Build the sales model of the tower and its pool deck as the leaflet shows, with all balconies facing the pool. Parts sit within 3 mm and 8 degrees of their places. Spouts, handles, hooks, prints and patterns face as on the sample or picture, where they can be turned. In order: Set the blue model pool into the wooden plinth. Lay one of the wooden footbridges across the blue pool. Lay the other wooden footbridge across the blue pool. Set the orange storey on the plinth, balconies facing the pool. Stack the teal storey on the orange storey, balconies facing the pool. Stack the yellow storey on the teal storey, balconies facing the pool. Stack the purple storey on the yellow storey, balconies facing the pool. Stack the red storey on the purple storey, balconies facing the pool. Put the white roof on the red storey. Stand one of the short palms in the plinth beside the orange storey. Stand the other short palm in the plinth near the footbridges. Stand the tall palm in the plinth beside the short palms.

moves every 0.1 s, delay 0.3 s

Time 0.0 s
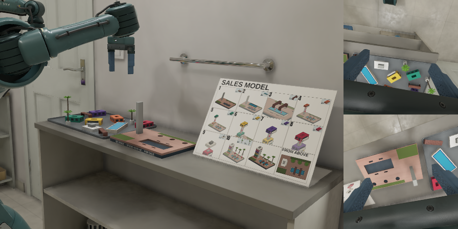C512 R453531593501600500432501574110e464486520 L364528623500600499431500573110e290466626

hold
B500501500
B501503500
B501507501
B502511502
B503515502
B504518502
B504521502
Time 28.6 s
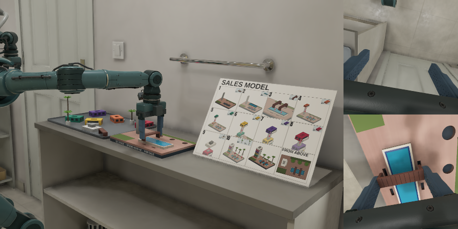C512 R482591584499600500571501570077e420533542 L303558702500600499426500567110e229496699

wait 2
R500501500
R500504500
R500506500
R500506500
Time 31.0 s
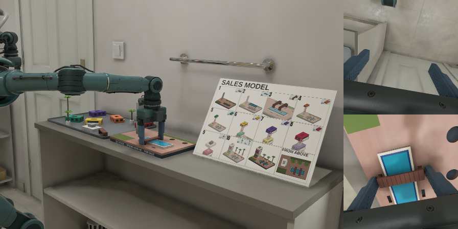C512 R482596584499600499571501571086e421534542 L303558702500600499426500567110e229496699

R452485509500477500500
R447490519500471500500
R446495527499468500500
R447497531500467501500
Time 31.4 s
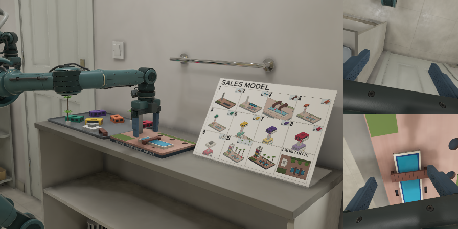C512 R474587584500600500563500578093e418533535 L303558702500600499426500567110e229496699

R449500534500466501500e502494505
R451502538500465501500
R454505542500466501500
R458508543500468501500
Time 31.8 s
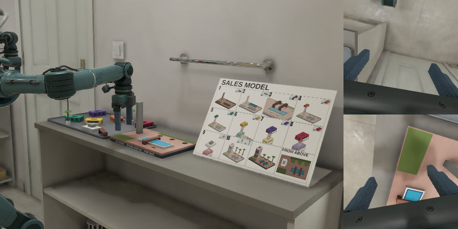C512 R452584594501600499523501597093e415535530 L303558702500600499426500567110e229496699

R470510539500474501500
R483510531500482501500
R495508521501490501500
R501505512501495500500
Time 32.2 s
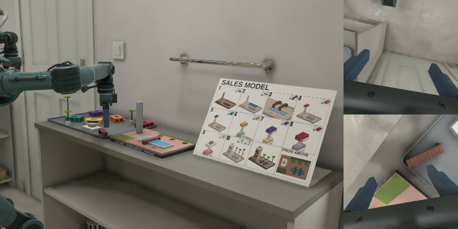C512 R431586613501600499470501595093e420530541 L303558702500600499426500567110e229496699

R502503505
R502501502
hold
hold
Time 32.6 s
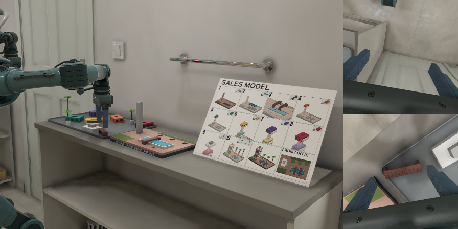C512 R429589620500600499457501590093e422530546 L303558702500600499426500567110e229496699

hold
R500506500e500498501
R501513500
R501517500
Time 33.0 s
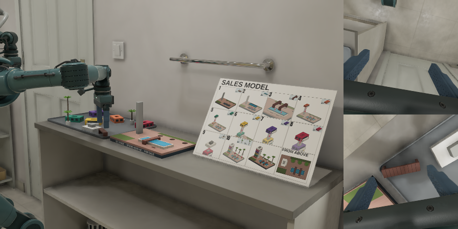C512 R430589621500600500457500590093e422530547 L303558702500600499426500567110e229496699

R500517500
R499514500
R500510500
R500505500
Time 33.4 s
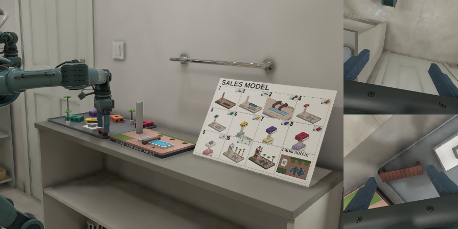C512 R430596621500600500457500590093e422531547 L303558702500600499426500567110e229496699

hold
hold
hold
R500500500500500500478
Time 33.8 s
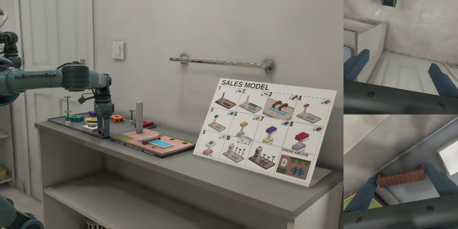C512 R430598621500600500457500590093e422532548 L303558702500600499426500567110e229496699

hold
hold
hold
hold
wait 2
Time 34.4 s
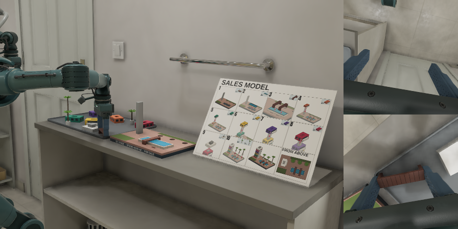C512 R430598621500600500457500590078e422532548 L303558702500600499426500567110e229496699

R500500500500500500490
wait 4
R499490497500501500500
R499480492500502500500
R505476479500508500500
R515478466500516500500
R527481458500522500500
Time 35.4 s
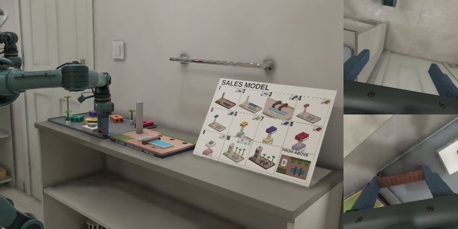C512 R429594619500600500458500591077e422531546 L303558702500600499426500567110e229496699

R537484457499525500500
R543488459499527500500
R545491461500528500500
R548494462500528500500
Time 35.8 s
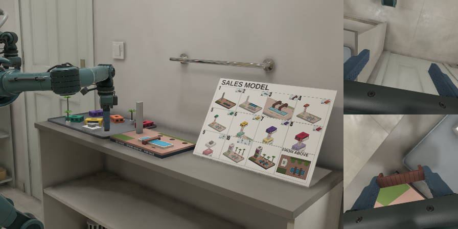C512 R440586604500600500486500599077e416533533 L303558702500600499426500567110e229496699

R549496464499528499500
R550499466499528499500
R551502469500527499500e505492511
R554506473500526499500e511492520
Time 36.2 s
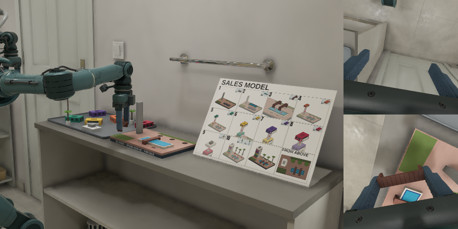C512 R457583589499600500522500598077e414535528 L303558702500600499426500567110e229496699

R553509478499525499500e514493529
R544515487499519499500
R534516496500513499500
R520513502500506499500
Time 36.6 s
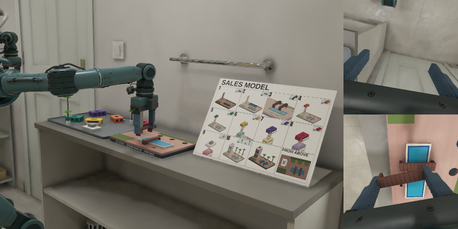C512 R478584576499600500558501582077e416533533 L303558702500600499426500567110e229496699

R510509504
R504505504500500499500
R502503502
hold
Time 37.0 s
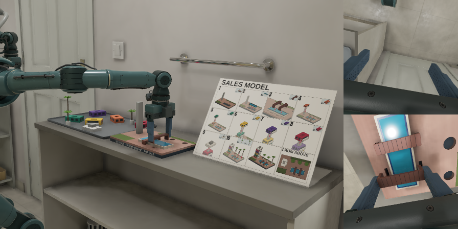C512 R491590574499600500571501571077e422533545 L303558702500600499426500567110e229496699

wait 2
R500501500
R500504500
R500506500
R500506500
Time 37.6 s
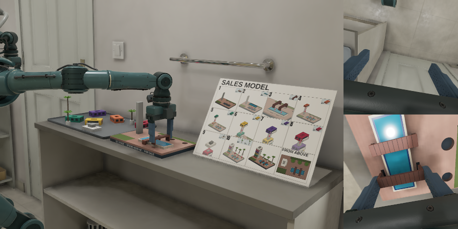C512 R491591575500600500571500571077e422533547 L303558702500600499426500567110e229496699

R500505500
R500505500
R500505500
R500506500
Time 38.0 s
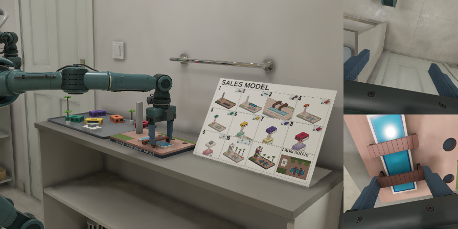C512 R491593575500600500571500571077e422534547 L303558702500600499426500567110e229496699

R500505500
R500503500
hold
hold
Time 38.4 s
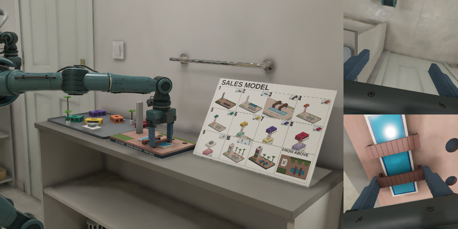C512 R491596575500600500571500571077e422535547 L303558702500600499426500567110e229496699

R500501500500500500510
R500501500500500500509
R500500500
hold
hold
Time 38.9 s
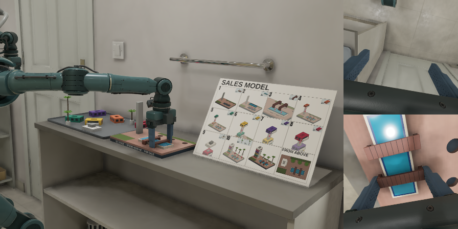C512 R491596575500600499571500571082e422535547 L303558702500600499426500567110e229496699

hold
R500489501
R498477504500501500500
R491472519501502501500
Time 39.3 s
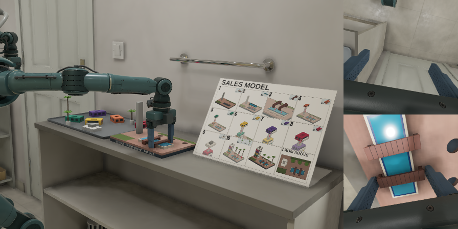C512 R491596575500600499571500571086e422535547 L303558702500600499426500567110e229496699

R482475534502503502500
R476480547503504503500
R473483552503504503500e501489510
R472485556504504503500
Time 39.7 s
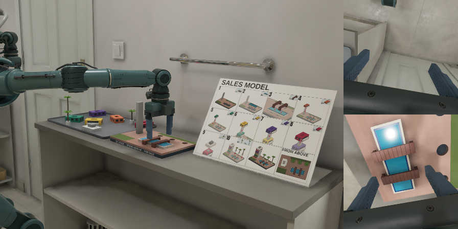C512 R489587580499600500572500569086e422532547 L303558702500600499426500567110e229496699

R471487555504505503500
R471490555504505504500
R471491556504505504500
R472493556504505503500
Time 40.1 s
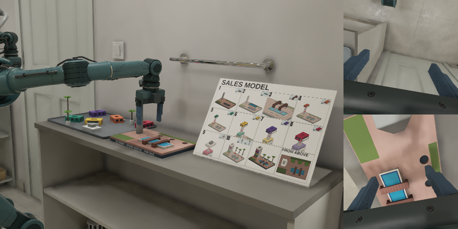C512 R478580602496600506576500565086e422528550 L303558702500600499426500567110e229496699

R471494557504505503500
R471495556504504503500e501494529
R471496558504504503500e499493532
R472498557504505503500
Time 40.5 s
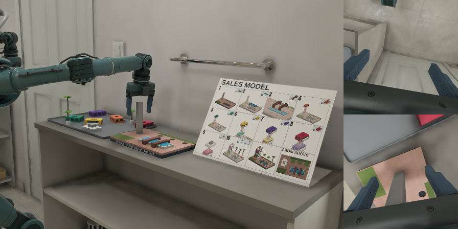C512 R464576629491599512582500558086e424526563 L303558702500600500426500567110e229496699

R471501557505505503500
R472504556505505502500
R472506556505505502500
R472512556504505502500
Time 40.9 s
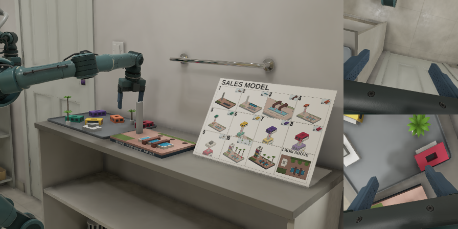C512 R452575653488598518585501552086e423524577 L303558702500600499426500567110e229496699

R475519551504504502500
R480524539503503502500
R487524525503502501500
R495518511
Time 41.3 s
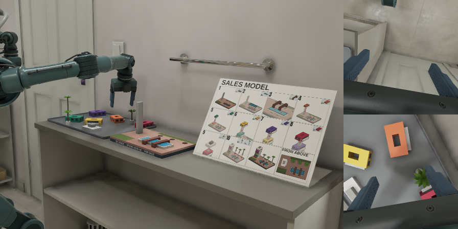C512 R441579674487596524588500547086e421526589 L303558702500600500426500567110e229496699

R499512504
R500507501
hold
hold
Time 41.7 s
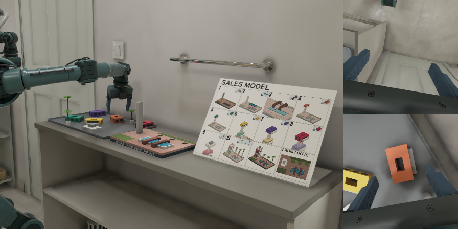C512 R437588683486595527589500545086e419531598 L303558702500600500426500567110e229496699

hold
R500506499500500500475
R500511499
R500515499e500502501
R500514500e500503501
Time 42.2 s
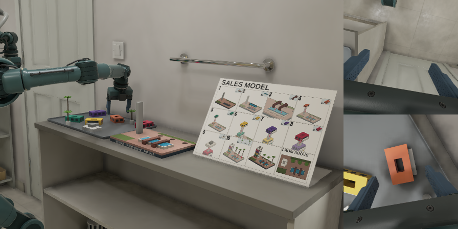C512 R437589683487595527589500545086e419532598 L303558702500600499426500567110e229496699

R500511500
R500509500
hold
hold
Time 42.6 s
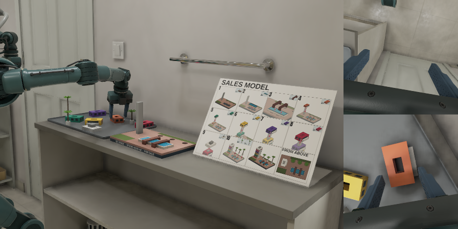C512 R436595683486595527589500545061e419534598 L303558702500600499426500567110e229496699

R500500500
hold
R500500500500500500478
hold
hold
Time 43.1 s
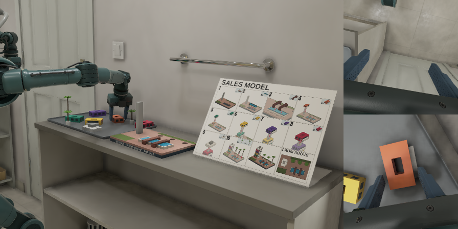C512 R437597683487595527589500545061e419535598 L303558702500600499426500567110e229496699

hold
hold
hold
R500488500500500500491
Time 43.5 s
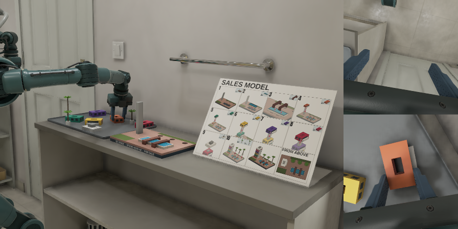C512 R437597683486595527589500545045e419535598 L303558702500600499426500567110e229496699

R501475498500501500500
R503462492500504500500
R507455484500508500500
R512452472500515500500
R516455462500520500500
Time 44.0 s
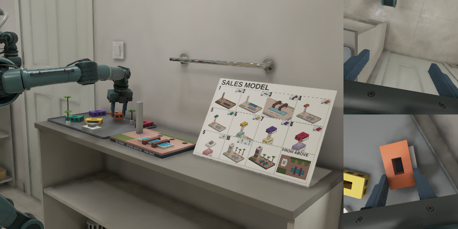C512 R437588682487595528590500543045e420530596 L303558702500600499426500567110e229496699

R519462454500524500500
R522467450500526501500e502483451
R522473447499527501500e499487452
R523477444499529500500e497491452
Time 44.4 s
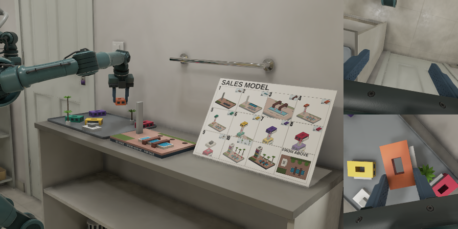C512 R443569667496595531599499517045e422521579 L303558702500600499426500567110e229496699

R523481443500529500500e495496453
R524484443500529500500
R524488442500530500500
R524491442499530500500
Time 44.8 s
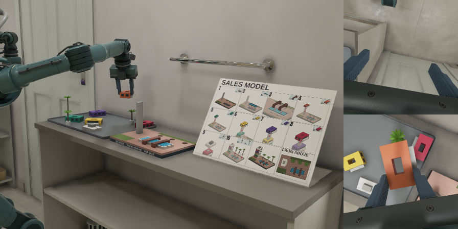C512 R453559644508595530597500475045e421517558 L303558702500600499426500567110e229496699

R520496450499525501500
R515500463500519501500
R509503477500512500500
R505504487499507499500
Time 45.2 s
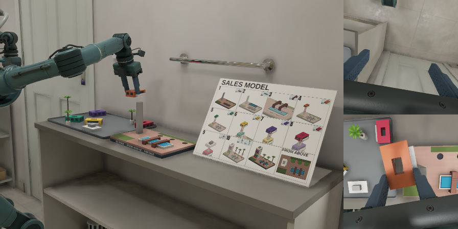C512 R462555620519595524579500438045e418520542 L303558702500600499426500567110e229496699

R502503495
R501502499
hold
hold
